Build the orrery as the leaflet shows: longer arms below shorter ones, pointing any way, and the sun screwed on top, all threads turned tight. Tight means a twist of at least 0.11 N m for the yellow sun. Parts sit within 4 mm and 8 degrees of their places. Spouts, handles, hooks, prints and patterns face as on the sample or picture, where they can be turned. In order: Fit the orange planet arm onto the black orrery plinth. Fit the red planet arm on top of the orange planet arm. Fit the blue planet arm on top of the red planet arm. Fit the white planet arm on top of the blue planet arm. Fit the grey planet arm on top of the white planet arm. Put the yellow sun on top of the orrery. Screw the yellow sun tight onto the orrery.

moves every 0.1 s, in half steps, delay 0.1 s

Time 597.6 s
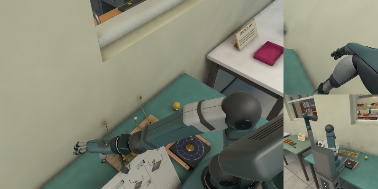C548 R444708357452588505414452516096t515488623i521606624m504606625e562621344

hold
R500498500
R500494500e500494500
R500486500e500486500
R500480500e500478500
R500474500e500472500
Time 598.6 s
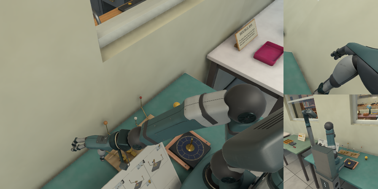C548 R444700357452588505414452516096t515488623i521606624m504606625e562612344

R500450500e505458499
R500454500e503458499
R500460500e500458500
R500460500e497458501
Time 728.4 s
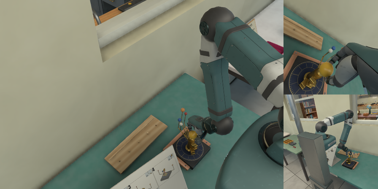C548 R553727394500600500458500591015t504526623i515568625m507544571e553593401

Rt513492501i499506500
hold
Rt501498500
Rt499499500i501501500
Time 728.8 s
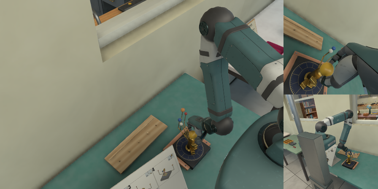C548 R552727394500600500458500591026t517518624i514574625m507544571e553593401

Rt498499500
Rt500501500i500501500
Rt499501500i500501500m500500503
Rm500500504
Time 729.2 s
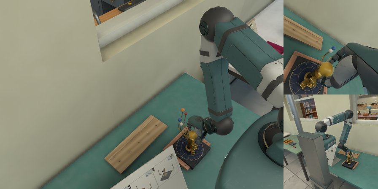C548 R553727394500600500458500591027t516517624i515575625m507544571e553593401

Rt499496500i500504500
R500498500t499487500i500513500
R500494500
R500486500t500492500
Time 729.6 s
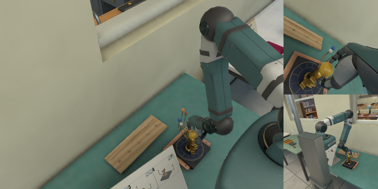C548 R553727394500600500458500591034t515513624i515581625m507544575e553593401

R500478500
R499460502
R498442503
R495432509
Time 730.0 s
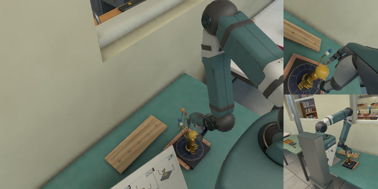C548 R552720394500600500458500591046t515505624i515588625m507544575e554587400

R491430516
R490444517
R492460514
R495478509
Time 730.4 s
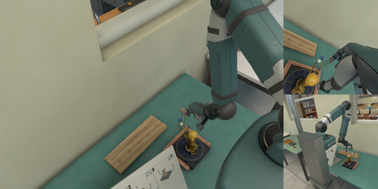C548 R551707397500600500458500591046t515505624i515588625m507544575e556570395

hold
hold
hold
hold
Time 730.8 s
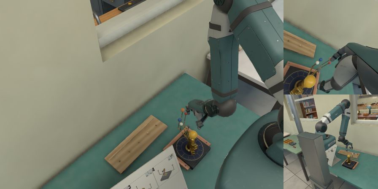C548 R550705398500600500458500591046t515505624i515588625m507544575e557566394

hold
hold
hold
hold
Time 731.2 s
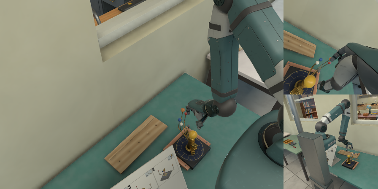C548 R550705398500600500458500591046t515505624i515588625m507544575e557567394

hold
hold
hold
hold
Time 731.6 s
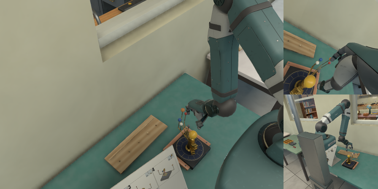C548 R550705398500600500458500591046t515505624i515588625m507544575e557567394

done
